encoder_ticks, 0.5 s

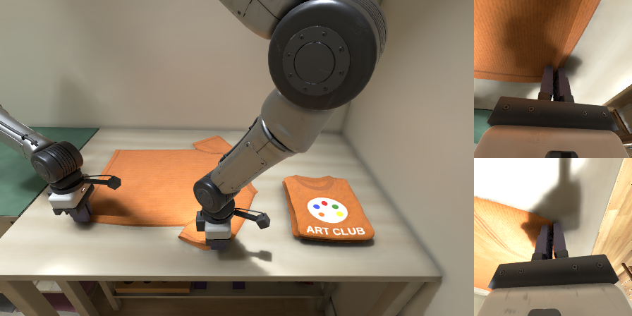R joints 0 64 -85 98 7 -35 -40, 69 -399 795, 0 0 -100, -85 -52 0, 7. L joints -15 9 -82 85 -14 -75 27, -38 -45 795, -1 -1 -100, -85 -52 1, 6. Torso joints 667. Base. Camera -249 -606 1308, 73 38 -57, 48 -88 3
2045,2775,1081,3167,2130,1655,1598,7,1878,2150,1114,3019,1893,1199,2356,6,667,0,0,2048

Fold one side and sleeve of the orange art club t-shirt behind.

2051,2769,1080,3165,2138,1650,1591,4,1883,2156,1118,3022,1899,1203,2352,3,667,0,0,2048
